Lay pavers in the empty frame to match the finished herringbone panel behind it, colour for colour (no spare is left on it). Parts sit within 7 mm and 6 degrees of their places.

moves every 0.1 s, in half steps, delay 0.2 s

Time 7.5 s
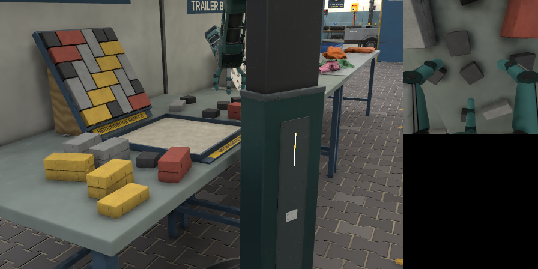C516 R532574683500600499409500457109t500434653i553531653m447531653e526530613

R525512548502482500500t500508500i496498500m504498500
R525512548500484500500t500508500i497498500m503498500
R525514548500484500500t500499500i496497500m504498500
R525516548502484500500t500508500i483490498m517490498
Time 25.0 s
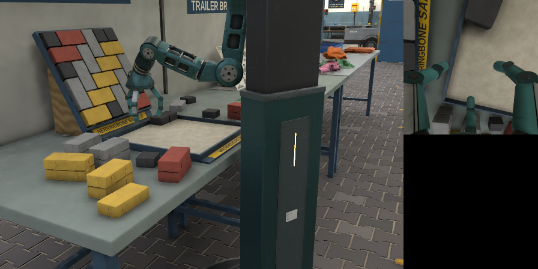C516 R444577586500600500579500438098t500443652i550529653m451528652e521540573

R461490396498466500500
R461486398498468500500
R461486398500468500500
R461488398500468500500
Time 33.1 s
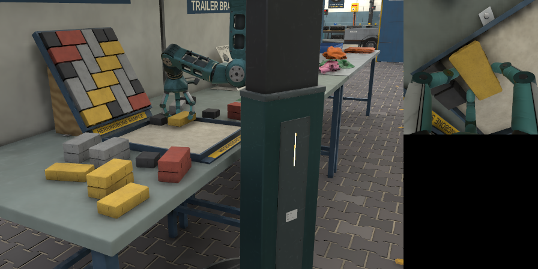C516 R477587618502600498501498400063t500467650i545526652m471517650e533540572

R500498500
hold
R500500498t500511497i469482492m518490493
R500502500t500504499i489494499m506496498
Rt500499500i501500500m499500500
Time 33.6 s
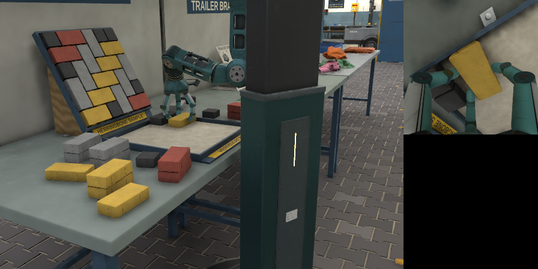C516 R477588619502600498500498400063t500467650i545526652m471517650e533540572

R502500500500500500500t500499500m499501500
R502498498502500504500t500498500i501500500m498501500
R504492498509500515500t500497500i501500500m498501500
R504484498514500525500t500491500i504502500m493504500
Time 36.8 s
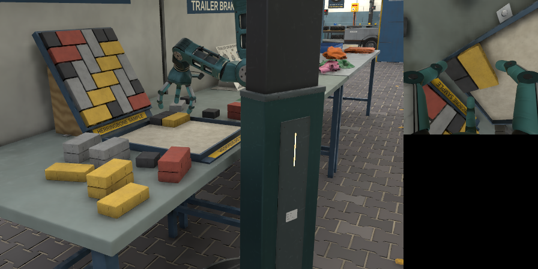C516 R477576625481598510496510401103t500441653i553530652m449529652e541540566

R596494562496518496500
R596492564496518494500
R594488564496518494500
R596486564496518494500
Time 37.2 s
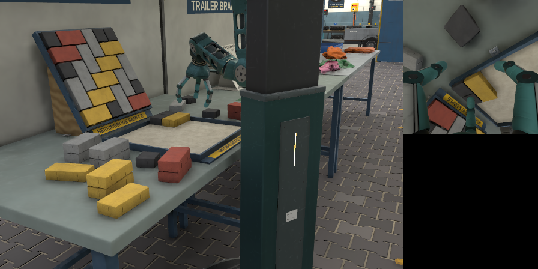C516 R497575638484598508485506401102t500441653i552530652m449529652e537540564

R596486564496518494500
R596492562495516492500
R596498562495516492500
R594504562496518494500
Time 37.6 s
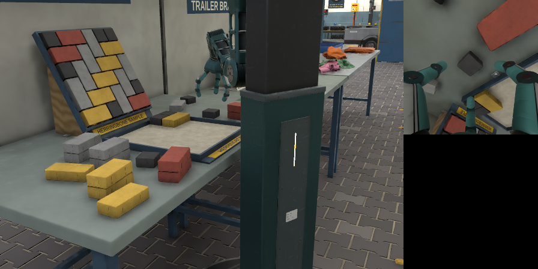C516 R517572651488599506473502404102t500441653i551530652m449529652e532540572

R596504564496518494500
R596506564495518492500
R596504564497518492500
R596502562497518492500
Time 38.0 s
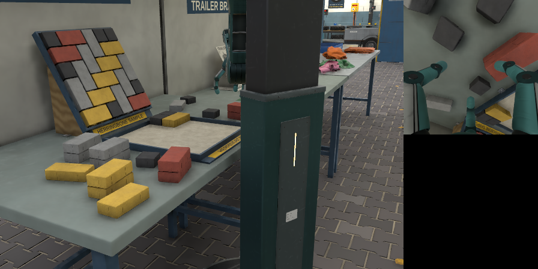C516 R536573664492600503462500408102t500441653i551530652m449529652e533539586

R596500562498516494500
R594502562498516494500
R592506560498516494500
R573514547498514494500
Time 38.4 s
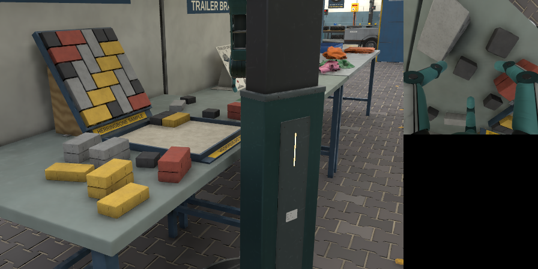C516 R556574676496600501451499413102t500441653i551530652m449529652e538535601

R548520533500510494500
R521516515
R506506504
hold
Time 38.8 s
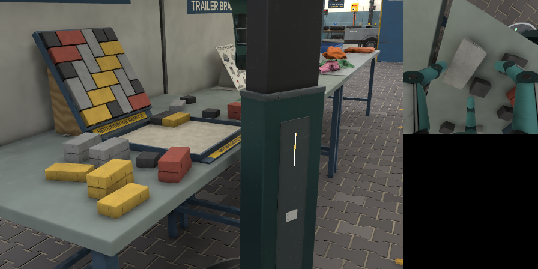C516 R570577685500600500443500418102t500441653i551530652m449529652e542531609

hold
R498524502t500505500i495497500m505497500
R498542504t500510500i490494500m510494500
R496536500t500511500i489494500m511494500
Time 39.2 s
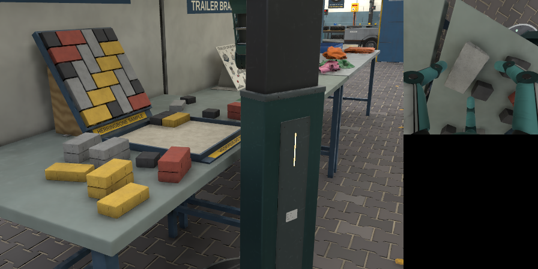C516 R570577685500600500443501418102t500441653i551530652m449529652e542532608

R498512500t500508500i489494500m511494500
Rt500508500i490494500m510494500
Rt500500499i499500500m501500500
Rt500511498i488493498m512493498
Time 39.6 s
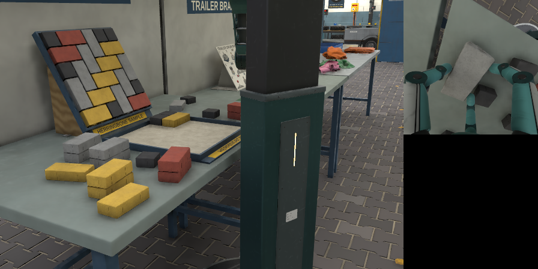C516 R570583686500600500443500418079t500450653i540523653m460523652e542532608

Rt500523495i476486492m524486492
Rt500531492i467481487m533481487
Ri471483488m529483488
Rt500531492i477485490m526484489
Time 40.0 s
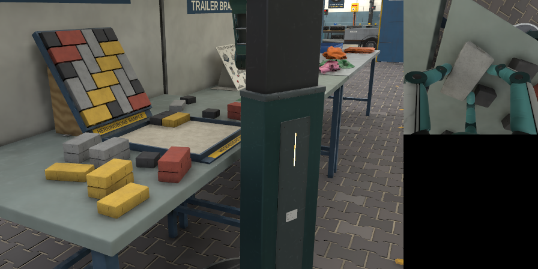C516 R570583686500600500443500418069t500450652i534520652m465520652e542532608

Ri480486491m520486491
Ri481486491m519486491
Ri481485491m519485491
R500492502i482484491m518484491
R500484502i482484491m518484491
R500480502i483483491m517483491
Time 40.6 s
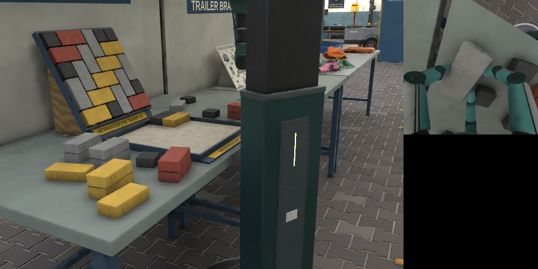C516 R570583686500600500443500418064t500448652i530517651m470517651e542532608

R498478496i483482491m517482491
R483470481i484482491m517482491
R461464460i484481491m516481491
R440472440500498500500i485481492m516481492
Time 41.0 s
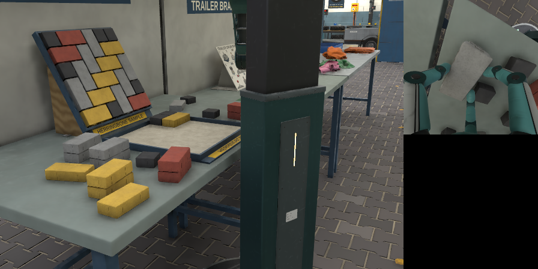C516 R569579685500600500443500418064t500448652i530517651m470517651e542532607

R425484425i485481492m515481492
R416488415500496500500i486481492m515481492
R418486415i486481492m514480492
R418478417i487480492m514480492
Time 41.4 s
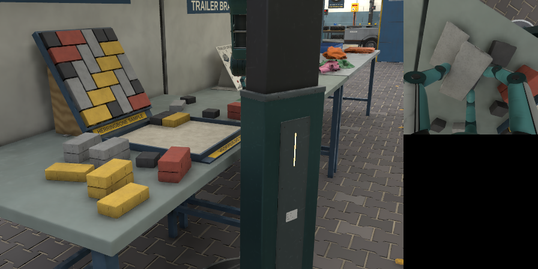C516 R555575671501600500444501417064t500448652i530517651m470517651e535537594

R421474419498498502500i487480492m513480492
R421480419498496502500i488480492m513480492
R418490417i488480493m512479492
R416496417500498500500i489479493m512479493
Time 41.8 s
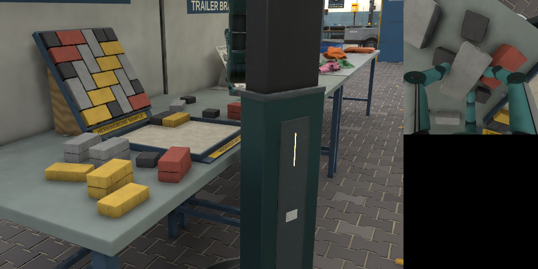C516 R538570654500600500446500416064t500448652i530518651m470517651e532540579

R416498417500498500500i489479493m511479493
R416498415500496500500i490479493m511479493
R416500415i490479493m510478493
R418510417498498502500i490479493m510478493
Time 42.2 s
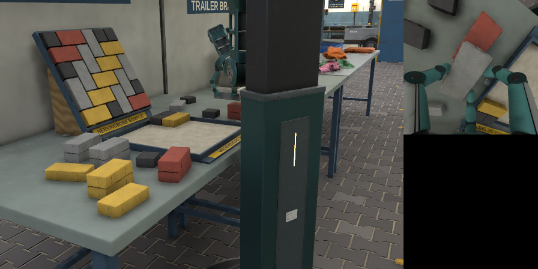C516 R521570637501600501448501415064t500448652i530518651m470517651e535540566

R421520419498498502500i491478493m509478493
R421524419498496500500i491478493m509478493
R421524421i491478493m510478493
R436526438i491478494m510478493
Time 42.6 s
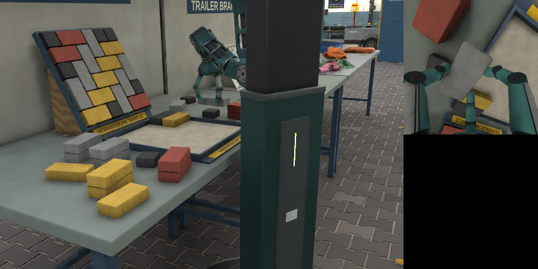C516 R505573620500600500449501414065t500448652i531518650m470518651e542539563

R455526459i491478494m510478493
R478518477i491478494m510478493
R493506492500498502500i491478494m510478493
Ri491478494m510478493
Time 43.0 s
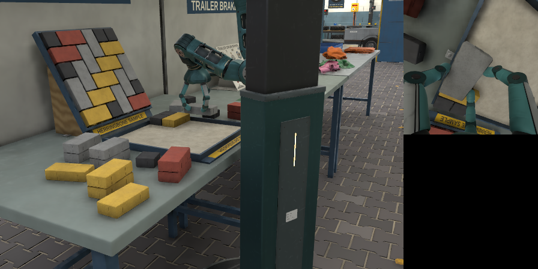C516 R495578610500600500450500413065t500448652i531518650m470518651e543539567

R500498500i491478494m510478493
R500500500i491478494m509478493
R500516500504500498500i491478494m509478493
R502534502508500497500i491478494m509478493
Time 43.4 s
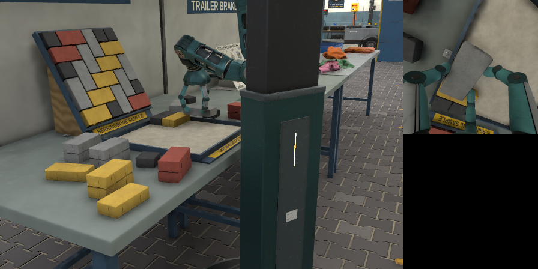C516 R495579610500600500451500413065t500448652i531518650m470518651e544539567

R504538500i491478494m509478493
R502532502i491478494m509478493
R498520504i491478494m509478494
R499512508i491478494m509478494
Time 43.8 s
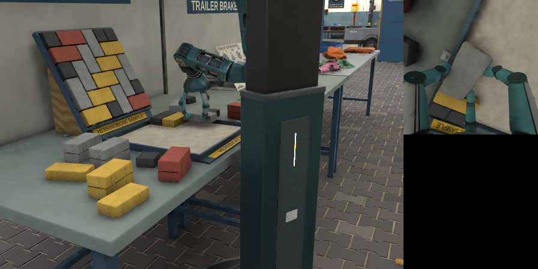C516 R496586611501600503451503413065t500448652i531518650m470518650e546539566

R499504508i491478494m509478494
Ri491478494m509478494
Ri475486489m524486489
hold
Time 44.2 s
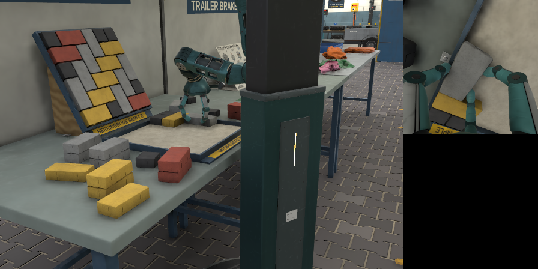C516 R495588612501600503451503413065t500448652i531518650m470518650e545539566

hold
hold
R500502500t500517498i488493496m512493496
R500504500t500501500i500500501m500500501
Rt500499500i501501500m499501500
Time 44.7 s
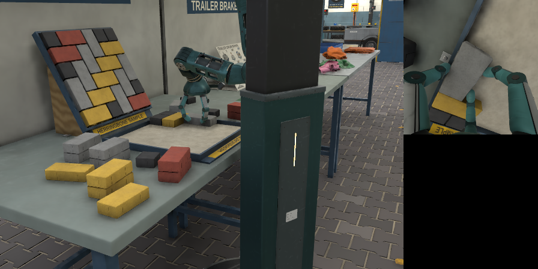C516 R495588612501600503451503413064t500448652i530517650m470517650e545539566

Rt500499500i502501500m499501500
R500496502t500499500i502501500m498501500
R500490502t500499500i503501500m498501500
R502476502t500493500i513508501m487508501
R500464504t500490500i520512501m480512501
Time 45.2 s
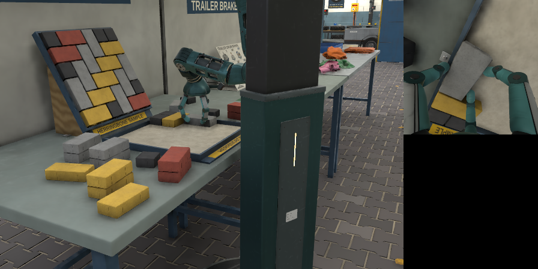C516 R495588612501600504451503413070t500445652i532519651m468519651e545539566

R495460522t500494500
R487464549500502500500t500499500i508505500m492505500
R479478578498504500500t500503500
R474490598498506500500t500504500i499499500
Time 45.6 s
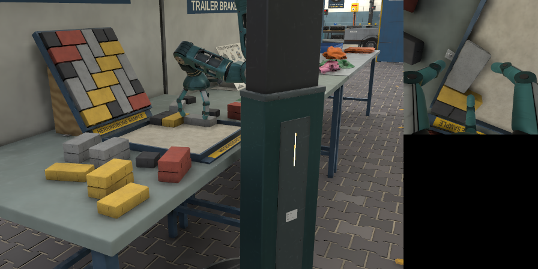C516 R495581615500600504451503413103t500437653i550529652m450529652e541540567

R473498608498506500500t500505500
R473500610500506500500
R473502608500506500500
R473502608500506500500
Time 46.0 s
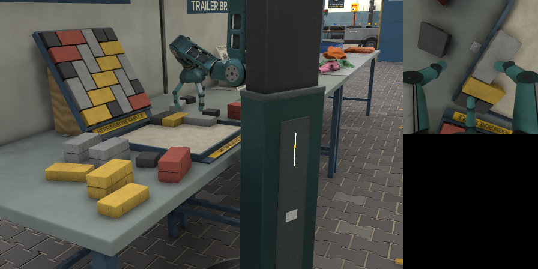C516 R490579635500600502447502415100t500441653i550529652m450529652e526540578

R471502608500506500500
R471504608500506500500
R471504610500506500500
R473502610500506500500
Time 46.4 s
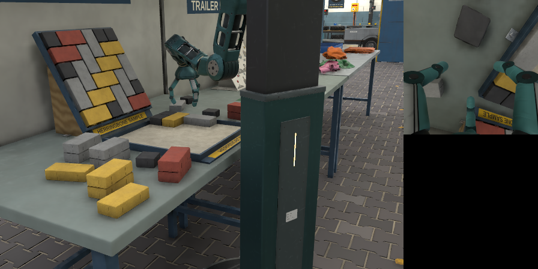C516 R484580657501600500444501417099t500443653i550529652m450529652e514535595

R473504608502506502500
R475510602502506502500
R479518582
R486524555500502500500
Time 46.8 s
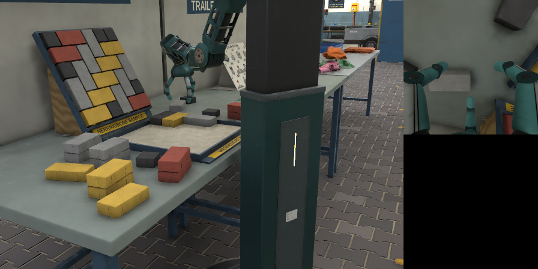C516 R478581679500600500440500420099t500443653i550529652m450529652e504524613

R492520525
hold
hold
hold
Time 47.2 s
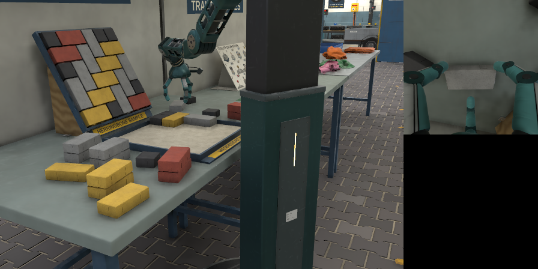C516 R476585689500600499439500421099t500443653i550529652m450529652e501518621

hold
R500522500i497498500m503498500
R498540500t500506500i492495500m508495500
R498534498t500510500i489494500m511494500
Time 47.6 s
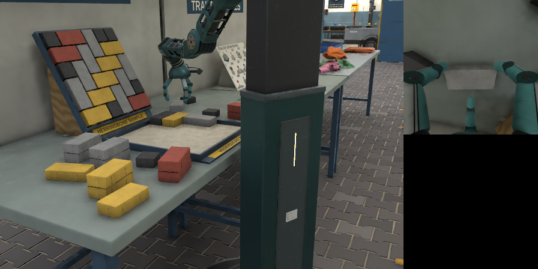C516 R476585689500600500439500421099t500443653i550529652m450529652e501518621

Rt500510500i489494500m511494500
Rt500511500i489494501m502499501
Rt500512500i490494500m498501500
Rt500504499i494497499m508495499
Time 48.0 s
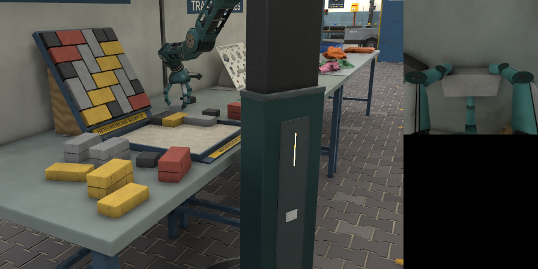C516 R475590689500600500439500421079t500452653i541524652m457525652e500517621

Rt500511497i483490495m525486494
Rt500519493i472485488m539478486
Rt500523493i469483487m541477484
Rt500525492i467483486m544475482
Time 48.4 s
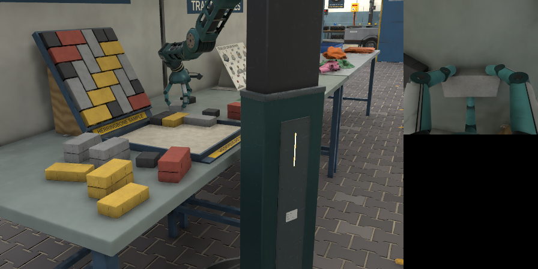C516 R476590689500600500439500421071t500459652i535520652m457525652e500517621

R500498500t500524492i470483486m541476484
R500492500t500522492
R500484502
R498480502
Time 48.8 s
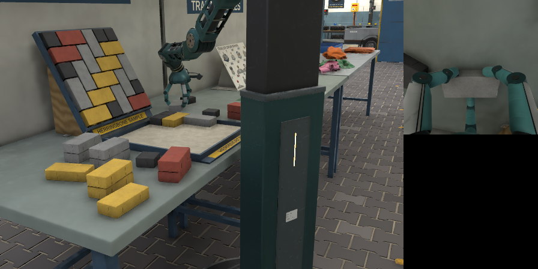C516 R476590689500600500439500421063t500466651i529517651m455526653e500517621

R498478498
R497468478500492500500
R493460454500484502500
R487462425500476502500
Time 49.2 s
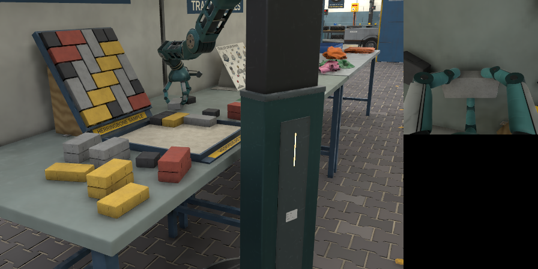C516 R475587689501600500439500420061t500468650i527516650m454527653e501519619

R484468407500470500500
R479464399500464500500
R479462399500464500500
R479472399500464502500
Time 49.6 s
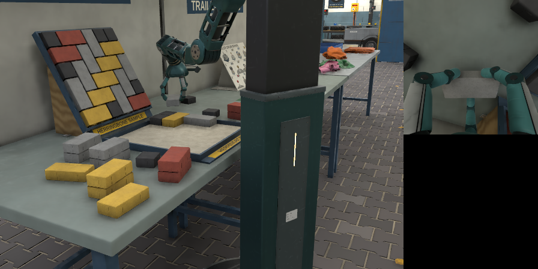C516 R473580673501600500455500411061t500468650i527516650m454527653e506530604

R479488399500462502500
R479496401498462500500
R478496403498462500500
R478496405500462500500
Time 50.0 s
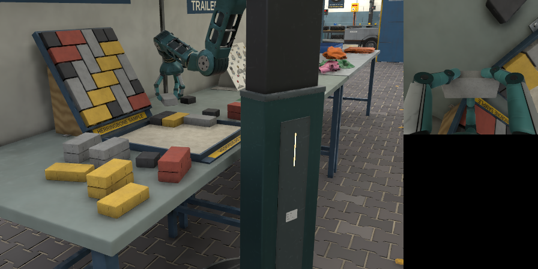C516 R468576652500600501480501402061t500468650i527516650m454527653e512536590

R478498405500462502500
R480498407498464502500
R480498409498464500500
R478496411498464500500
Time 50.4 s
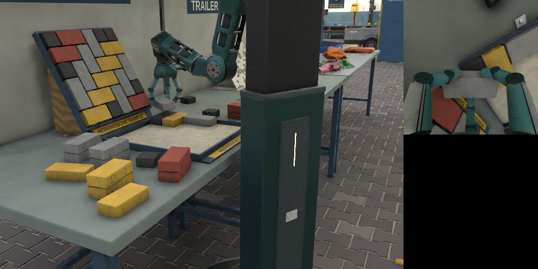C516 R464576633500600501507501400061t500468650i527516650m454527653e519539580

R478496411498462500500
R478498413498462502500
R481502417498464502500
R484510433498472500500
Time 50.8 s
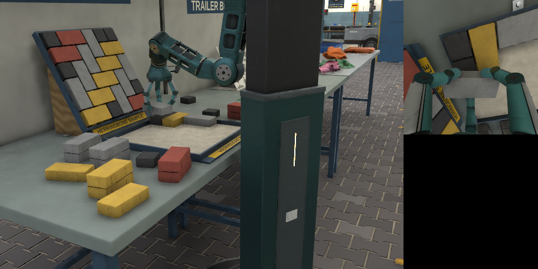C516 R459575614501600501533500406061t500468650i527516650m454527653e524540575

R489516453498480500500
R494514476498488500500
hold
hold
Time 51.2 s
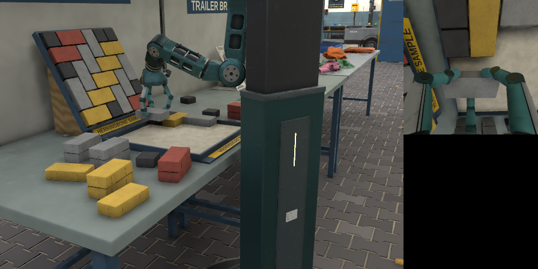C516 R457578602501600500550500413061t500468650i527516650m454527653e527540573

hold
hold
R502496500494502504500
R504500502488502507500t500516494i476486488
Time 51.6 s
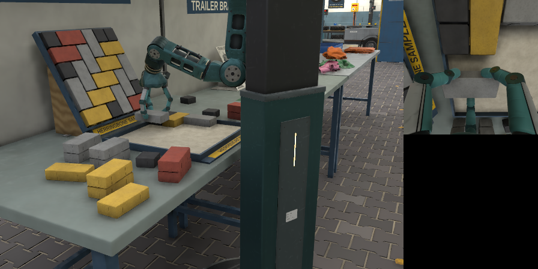C516 R456579602500600500551500414061t500468650i527516650m454527653e527540573

R504516502490502507500
R502534500
R502538500
R500532500
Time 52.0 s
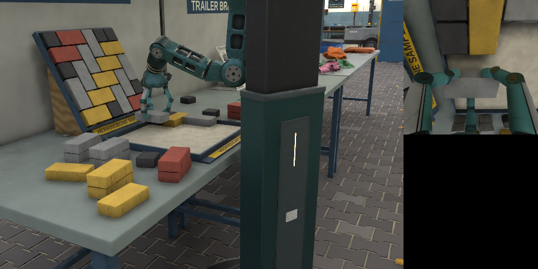C516 R457581602497600495550497413061t500468650i527516650m454527653e529540573

R498522502
R496512502
R496504502
hold
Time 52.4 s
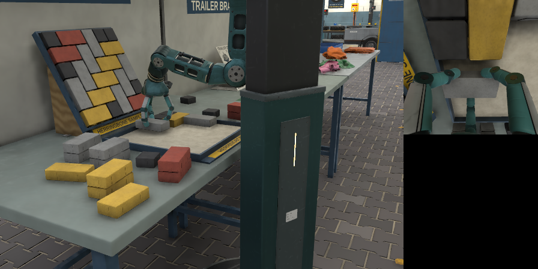C516 R456588602497600495550497413061t500468650i527516650m454527653e530540573

hold
hold
hold
R500502500m542476485
Rt500507498i486492495m533481491
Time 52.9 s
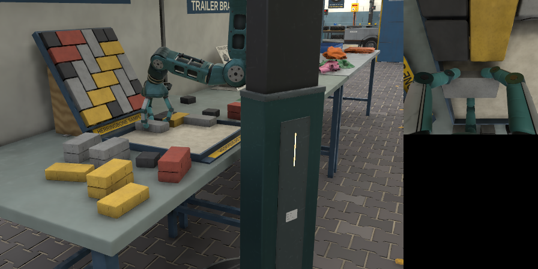C516 R456588602497600495550497413061t500468650i527516650m454527653e530540573

R500500500500500500500t500489502i506504501m513492498
R500498500504500498500t500476503i521512503m498501500
R500492498517500491500t500474502i523514502m496502500
R500486498529500482500t500478500i523513500
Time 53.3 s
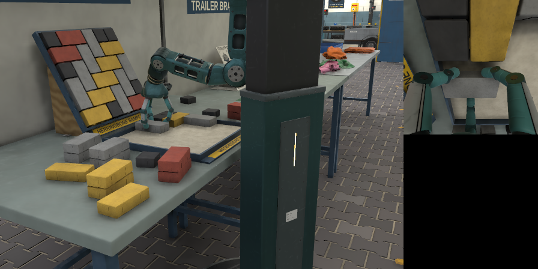C516 R456588602497600496550498414072t500459652i533519652m454527653e530540573

R500482498533500480500t500493499i509505499m496502499
R500484500531500482500t500501500i502501500m499501500
R505490508519500489500i498499500
R509496515i498499500
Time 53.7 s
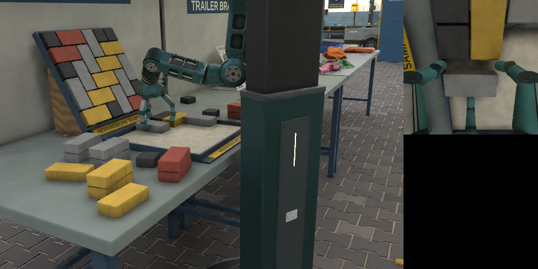C516 R456585602509598517551510414102t500440652i552530652m449529652e525540573

R513500521m502499500
R516500523m504498500
R513500521m505497500
R509500517m506496500
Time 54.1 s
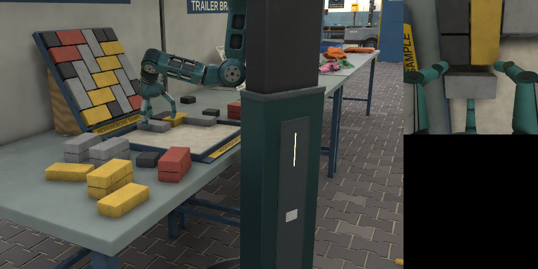C516 R458584606511597520551511415101t500443653i550529652m446531652e526540573

R505500510m506497500
R502500506m506496500
R502500504
Rm506497500
